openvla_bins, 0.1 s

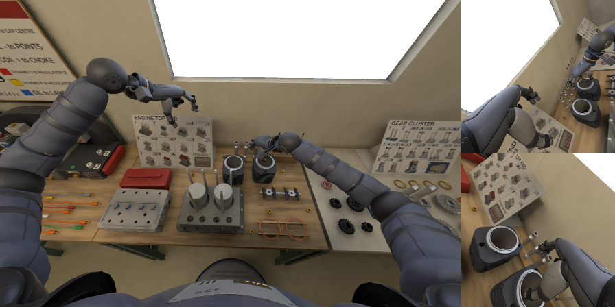R 131 5 723, 0 56 83, -51 -71 49, 75, tips 15 2 124, 23 93 125, 6 92 125, -10 40 66, -21 39 60. L -158 -130 529, 18 55 81, -66 69 -32, 74, tips 15 -2 124, 23 -91 125, 6 -90 126, -10 -40 66, -21 -39 60. Base. Head 2 49. Camera 742, 0 -65 -76

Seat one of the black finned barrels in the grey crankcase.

124 128 128 130 121 118 176 128 130 128 128 126 128 128 126 128 128 128 128 128 128 128 135 135 138 129 137 135 172 128 128 128 128 128 128 127 130 128 128 128 128 128 128 128 128 128 128 128 128
